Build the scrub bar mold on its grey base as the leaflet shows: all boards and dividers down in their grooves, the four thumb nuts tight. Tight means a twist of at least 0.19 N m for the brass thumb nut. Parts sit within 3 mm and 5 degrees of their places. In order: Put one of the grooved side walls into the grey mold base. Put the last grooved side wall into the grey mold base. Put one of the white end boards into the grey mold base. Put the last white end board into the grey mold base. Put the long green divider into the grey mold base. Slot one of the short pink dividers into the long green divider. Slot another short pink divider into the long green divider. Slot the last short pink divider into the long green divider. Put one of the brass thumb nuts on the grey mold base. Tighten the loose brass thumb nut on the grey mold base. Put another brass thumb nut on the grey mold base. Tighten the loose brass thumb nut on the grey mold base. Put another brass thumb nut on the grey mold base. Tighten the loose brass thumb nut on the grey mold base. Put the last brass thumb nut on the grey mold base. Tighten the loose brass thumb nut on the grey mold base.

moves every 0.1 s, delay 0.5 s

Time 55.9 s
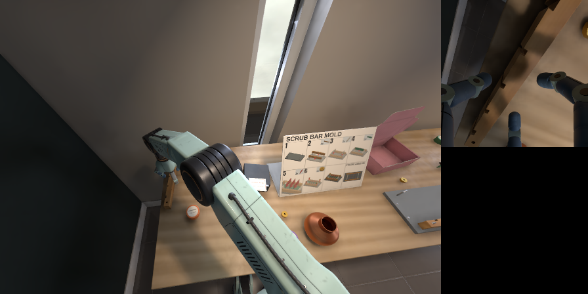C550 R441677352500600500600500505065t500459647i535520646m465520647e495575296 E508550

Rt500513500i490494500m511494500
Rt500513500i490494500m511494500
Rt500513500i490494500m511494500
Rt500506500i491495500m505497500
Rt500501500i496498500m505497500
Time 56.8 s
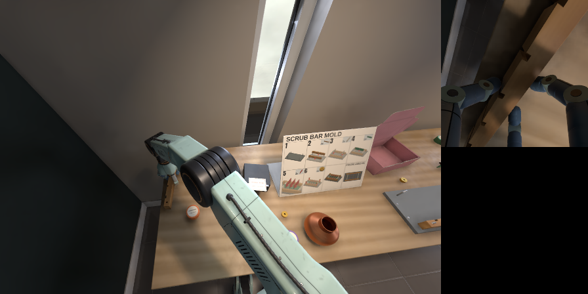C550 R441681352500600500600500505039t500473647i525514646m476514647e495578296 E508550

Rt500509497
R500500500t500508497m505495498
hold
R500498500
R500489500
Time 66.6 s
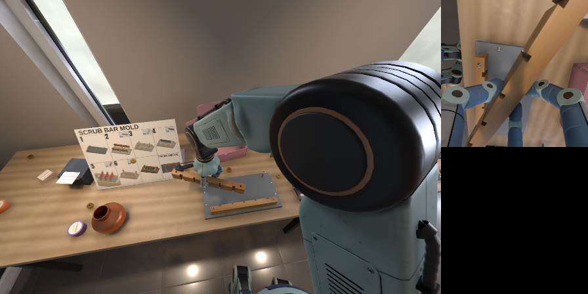C550 R488644331500600501523499597026t500476647i516511645m484511645e528525276 E508550

B501489500
B501490500
B501492500
B500494500
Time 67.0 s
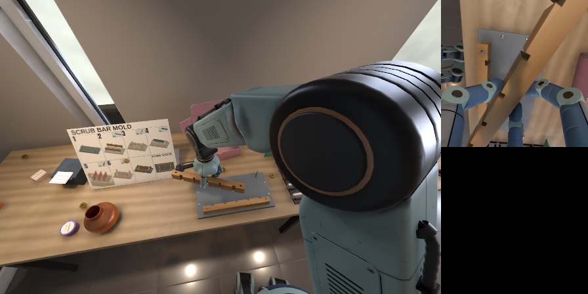C550 R488644331500600501523499597026t500476647i516511645m484511645e528525276 E508550

B500496500
B500497500
hold
hold
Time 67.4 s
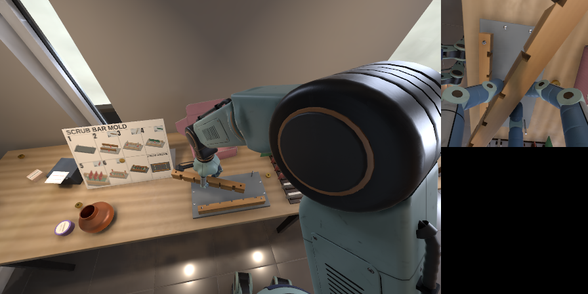C550 R488644331500600501523499597026t500476647i516511644m485512645e528525276 E508550

Ri498496499m502494498
hold
hold
R504507503500494500500
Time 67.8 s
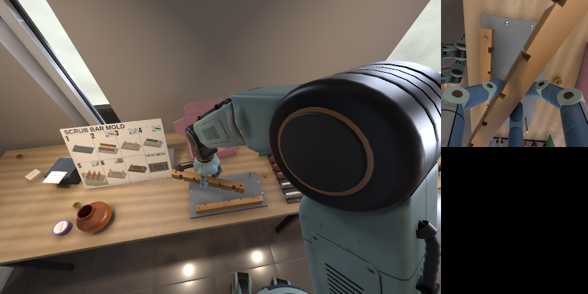C550 R488644331500600501523499597026t500476647i516511644m485512645e528525276 E508550

R508517507499487500500
R511528510498480500500m504496498
R512534510498476500500
R508530507499478499500
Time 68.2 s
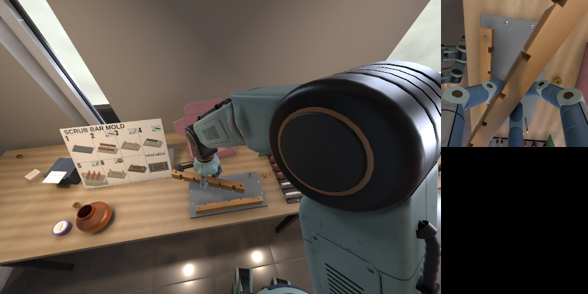C550 R488644331500600501523499597026t500476647i516511645m484511645e528525276 E508550

R503520503500484499500
R501510500500492500500
hold
Ri497496498m502494498
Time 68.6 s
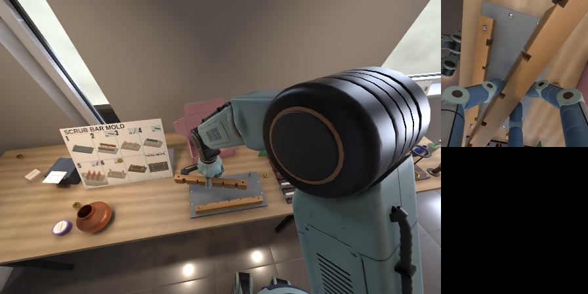C550 R491651334500600500505500600026t500476647i515511645m484511645e527529281 E508550

hold
R501500501
R504500507
R508500513499501500500
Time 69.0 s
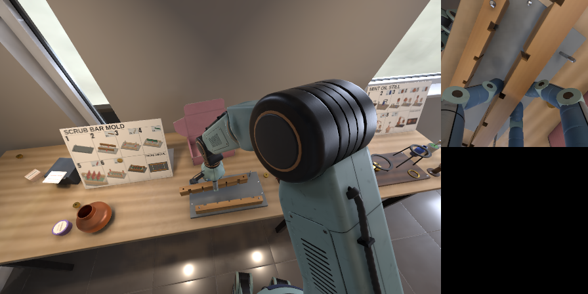C550 R493661335501600499481502598026t500476647i516511645m485512645e525534286 E508550

R512500519499502501500
R515501523500502501500
R516501524500502500500
R516500523499502500500
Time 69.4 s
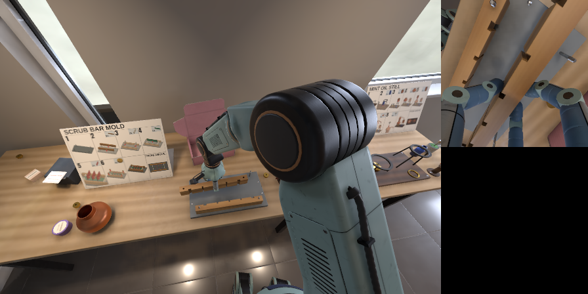C550 R493661336501600499481501598025t500476647i515511645m485511645e525534286 E508550

R513500520500502501500
R510500516500502501500
R506500509i498496499m503496498
hold
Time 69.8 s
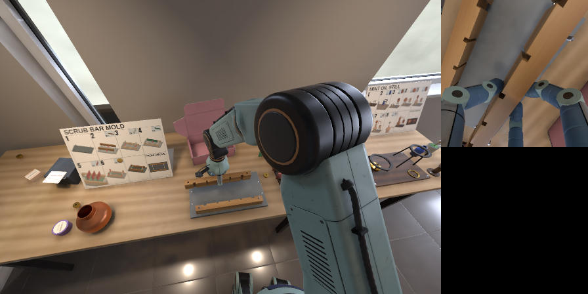C550 R498661343500600498483502599025t500476647i515511644m485511645e528537290 E508550

hold
hold
R500500500
R500501500
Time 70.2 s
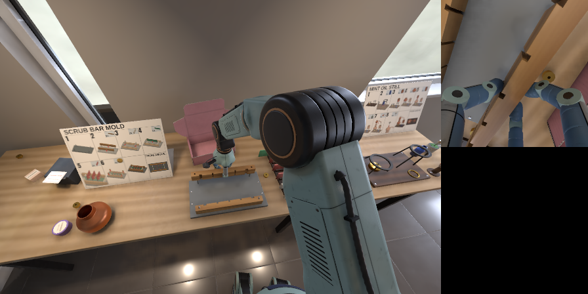C550 R504662352499600497486503599025t500476647i515511644m485511645e531541294 E508550

R500503500
R500504500
R500505500
R500505500
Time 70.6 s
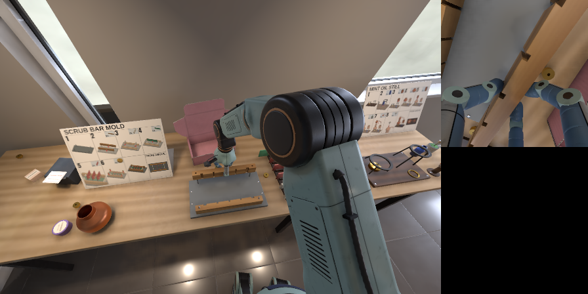C550 R504662353499600497486503599025t500476647i515512645m485512645e531541295 E508550

R500503500
R500501500
hold
hold
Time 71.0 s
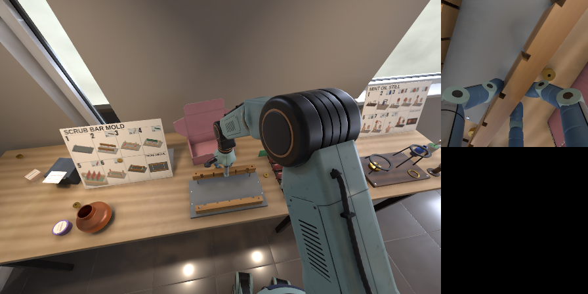C550 R504664353499600497486503599025t500476647i515512645m485512645e531542295 E508550

hold
hold
Ri497496498m502495498
R501499499
hold
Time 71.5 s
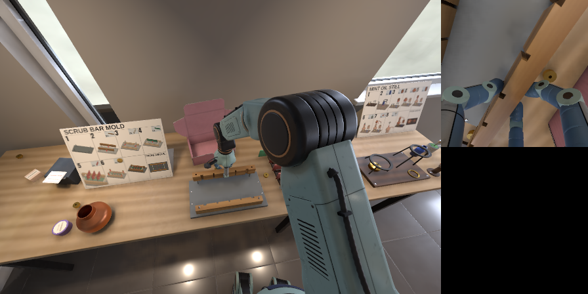C550 R504665353499600497486503599025t500476647i515511645m485512645e530543296 E508550

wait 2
R499504500
R498508500
R498511500499499500500
R499512500
R499513501
R499513501m501494499
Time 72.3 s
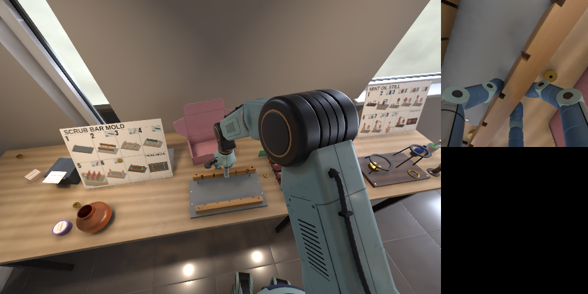C550 R505665353499600497486503599025t500476647i515511645m485512645e530542296 E508550

R500512500
R499510501
R499508501
R500506500
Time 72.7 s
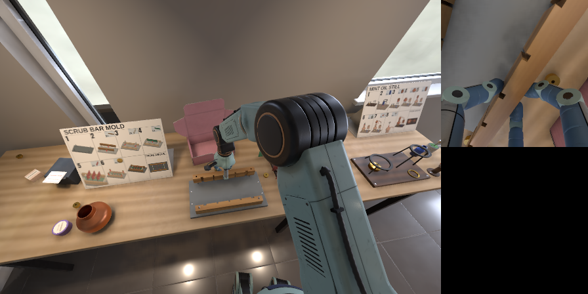C550 R504670353499600496485504599025t500476647i515512644m485512645e529545298 E508550

R500503500
R499501500
hold
hold
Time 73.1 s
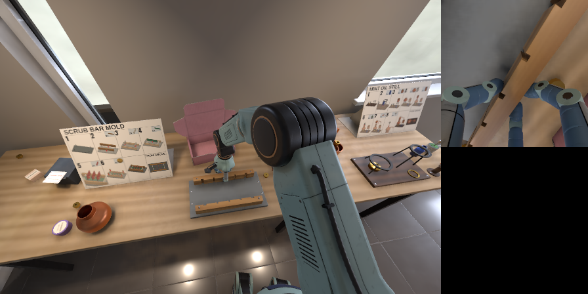C550 R504675353499600496485504599025t500476647i514511644m485511645e529549300 E508550

R500500500
Ri499496499
hold
hold
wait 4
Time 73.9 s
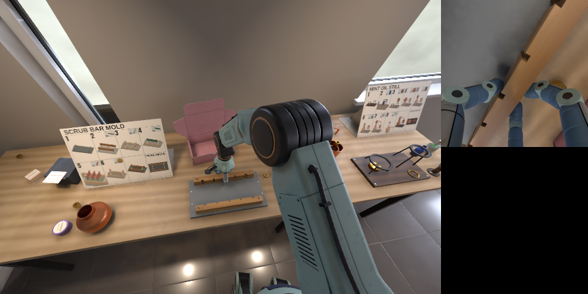C550 R504676353499600496485504599026t500475648i514512645m485512645e528550301 E508550

Rt500506498i500497500m501496499
Rt500502500i500499500m500499500
Rt500499500i501501500m499501500
Rt500497500i503502500m497502500
Rt500495499i505502500m494502500
Rt500486499i516507501m483507501
Rt500489499m486506501
Ri511504501m490504501
Rt500499500i505501501
hold
Ri502500501
hold
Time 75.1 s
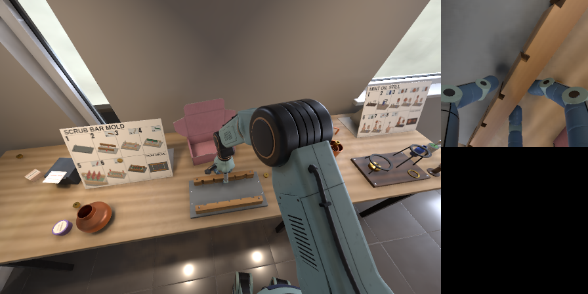C550 R504676353499600496485504599047t500465647i524516645m474516646e528550301 E508550

hold
R500489500
R501477500t500505500i495498500m504498500
R506467498
R515463496t500505500i495498500m504498500
R530474493501500500500t500501500i499499500m500499500
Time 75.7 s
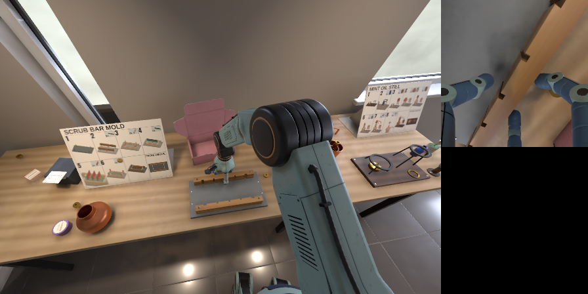C550 R504676353499600496485504599059t500462647i533518647m468518646e528550301 E508550

R544489489t500505499i495497499m505497499
R550497488t500502500i498499500m502499500
R550499488t500504499i496497499m503498499
R551500487500500499500t500500501i501500500m500500501
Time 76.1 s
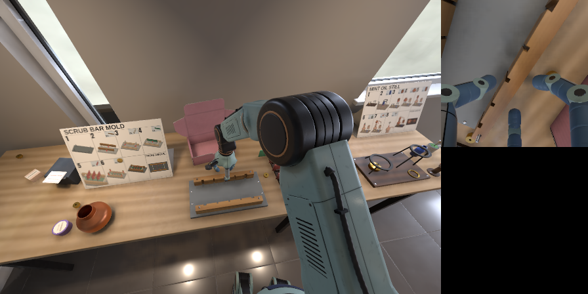C550 R506665353499600496485503599051t500466647i529517647m471517646e530544297 E508550

R550500487
R550500488
R550501488
R550500488501500499500t500500499
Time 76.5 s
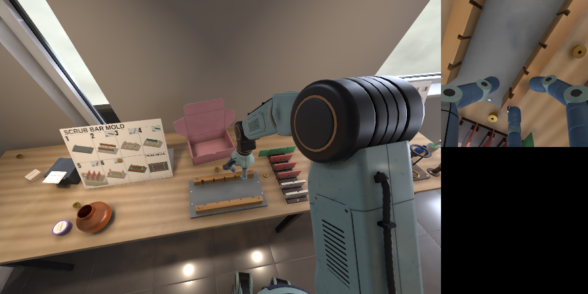C550 R525660348499600498485502599044t500470646i526515646m474515646e540535291 E508550

R551500488
R550500487
R550500488
R550502488
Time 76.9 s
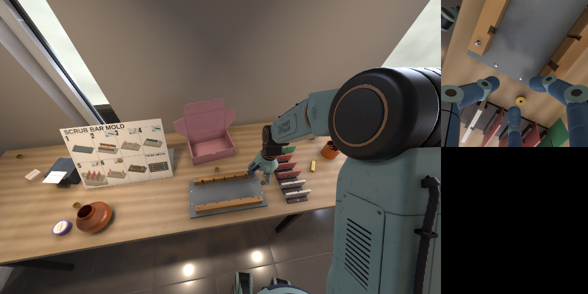C550 R548660343499600498485502599044t500470647i526515646m474515647e551531288 E508550

R546506489501500499500
R533513492
R518517496
R507511499
